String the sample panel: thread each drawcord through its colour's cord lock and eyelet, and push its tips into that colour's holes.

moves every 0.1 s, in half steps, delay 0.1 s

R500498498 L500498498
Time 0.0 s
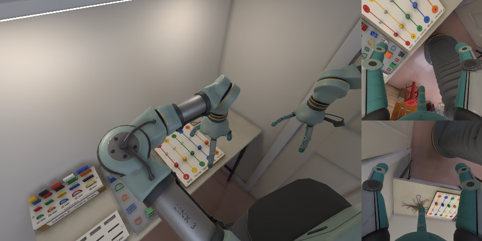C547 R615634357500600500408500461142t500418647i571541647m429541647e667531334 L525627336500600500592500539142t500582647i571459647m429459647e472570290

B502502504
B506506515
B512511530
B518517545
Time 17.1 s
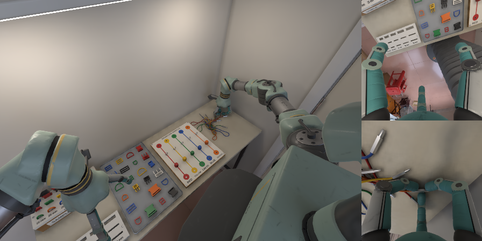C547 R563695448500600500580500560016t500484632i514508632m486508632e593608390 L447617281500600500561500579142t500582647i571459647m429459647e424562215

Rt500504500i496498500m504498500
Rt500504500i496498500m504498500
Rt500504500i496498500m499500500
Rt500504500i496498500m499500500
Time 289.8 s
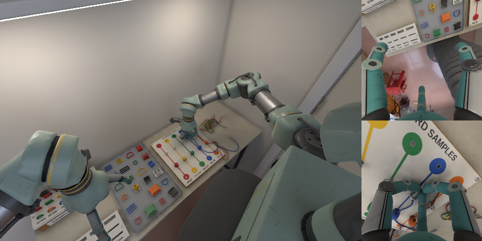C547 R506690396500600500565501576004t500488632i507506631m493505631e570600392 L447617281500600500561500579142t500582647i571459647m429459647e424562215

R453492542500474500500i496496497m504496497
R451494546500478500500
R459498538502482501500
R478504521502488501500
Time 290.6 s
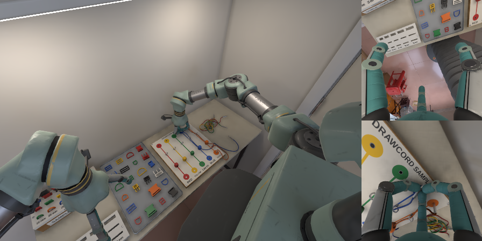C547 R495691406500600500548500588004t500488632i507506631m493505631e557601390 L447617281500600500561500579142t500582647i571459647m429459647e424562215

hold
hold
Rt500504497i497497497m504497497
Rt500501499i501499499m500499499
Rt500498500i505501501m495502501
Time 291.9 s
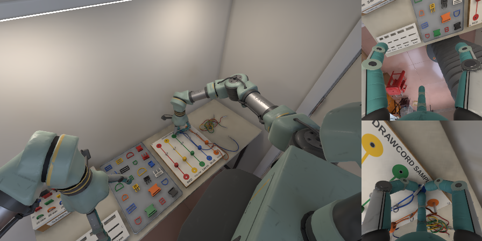C547 R495691405500600500549500587018t500483633i514508633m485509632e557601390 L447617281500600500561500579142t500582647i571459647m429459647e424562215

R534466478500538500500m501499500
R549478469500554500500
R550488467500554500500m501500500
R537492475500542500500
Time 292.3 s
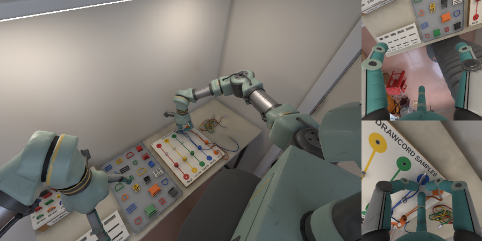C547 R500686402500600500565500576017t500484633i514508633m486508632e564598392 L447617281500600500561500579142t500582647i571459647m429459647e424562215

R522496486
hold
hold
R500496496500500500500
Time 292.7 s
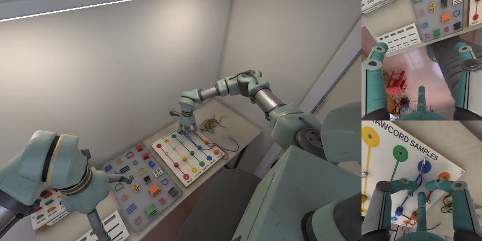C547 R505685400500600500578500563017t500484633i514508633m486508632e569597392 L447617281500600500561500579142t500582647i571459647m429459647e424562215

R502496496
hold
hold
hold
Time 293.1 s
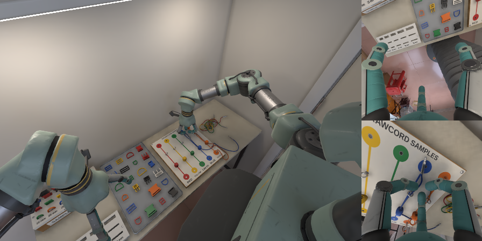C547 R505685399500600500578500563017t500484633i514508633m486508632e570597392 L447617281500600500561500579142t500582647i571459647m429459647e424562215

R496502500500482500500
R492508503500464500500e479498497
R489512504500448500500
R489512506500444500500
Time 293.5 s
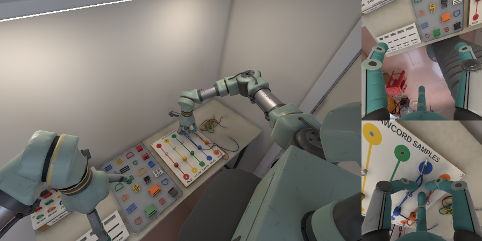C547 R504686400500600500571500570017t500484633i514508633m486508632e568597392 L447617281500600500561500579142t500582647i571459647m429459647e424562215

R489512504500446500500
R491512505500452500500
R495514502500466500500
R497516501502480501500
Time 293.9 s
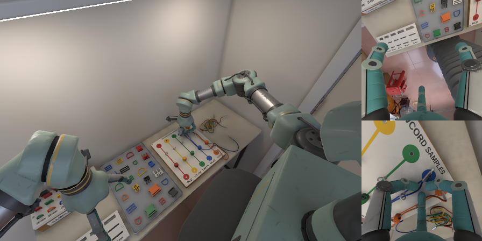C547 R502689401500600500544500590017t500484633i514508633m486508632e565598392 L447617281500600500561500579142t500582647i571459647m429459647e424562215

R501512498
hold
hold
Rt500504500i496498500m503498500
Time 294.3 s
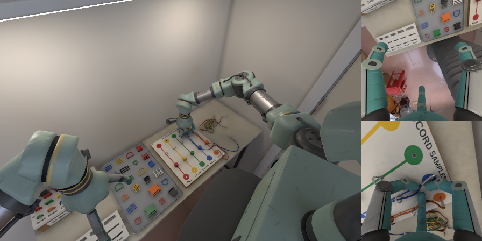C547 R502691401500600500536500593016t500484633i514508633m486508632e564599392 L447617281500600500561500579142t500582647i571459647m429459647e424562215

Rt500505500i495497500m504498500
Rm504498500
Rt500504500i496497500m504498500
Rt500504500i496497500m504498500
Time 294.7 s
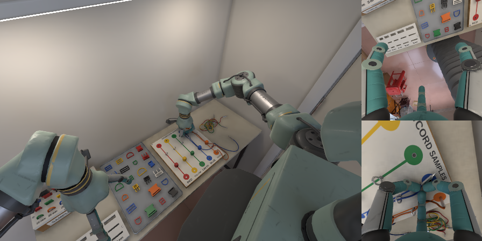C547 R502691401500600500536500593007t500489633i510506633m490506632e564599392 L447617281500600500561500579142t500582647i571459647m429459647e424562215

Rt500505500i496497500m504497500
Rt500505500i496497500m504497500
Rt500505500i495497500m504497500
R503502499t500500499m505497499
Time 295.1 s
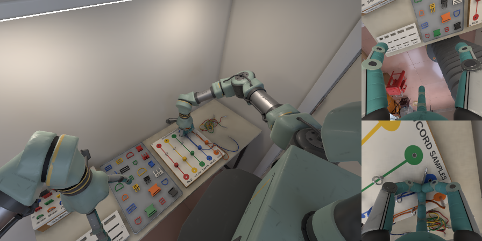C547 R502691401500600500536500593001t500492634i507505634m493504634e564599392 L447617281500600500561500579142t500582647i571459647m429459647e424562215

Rt500502498i498498498m502498498
Rt500505496i495496495m506497495
Rt500507496i493496495m507497495
hold
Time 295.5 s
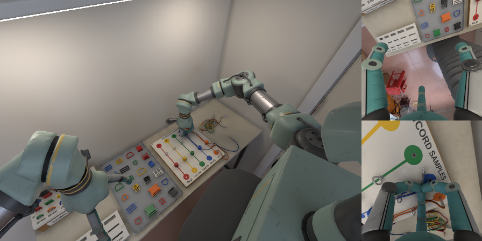C547 R502691401499600500536500593000t500491633i506504634m493504633e564599392 L447617281500600500561500579142t500582647i571459647m429459647e424562215

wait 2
R503498499
R503496499
R503492499
R503484499
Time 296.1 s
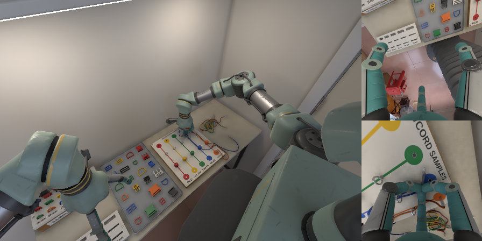C547 R502691401500600500536500593000t500492634i506504634m493504634e564599392 L447617281500600500561500579142t500582647i571459647m429459647e424562215

R501470498t500505497i495496496m505497496
R501458498
R498450499499502502500
R495452502498504504500
